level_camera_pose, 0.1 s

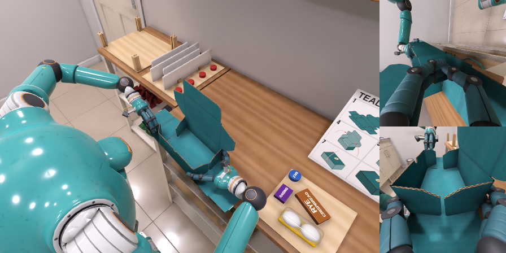R 31 746 453, -60 30 74, 78 -1 63, 126, tips 0 -81 142, 12 83 140, -12 79 144. L -179 743 621, 54 50 -68, -33 87 38, 0, tips 0 6 144, 12 -2 146, -12 -2 146. Base. Camera 1646, -3 76 65, 100 4 0
R508687363440530574578499563126t500500500i500500500m500500500 L455686405554550432467587538000t500500500i500500500m500500500 B500500500

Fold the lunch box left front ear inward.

R508687363440530574577500563126t500507503m500486506 L461686405554550432467586538001m500501499
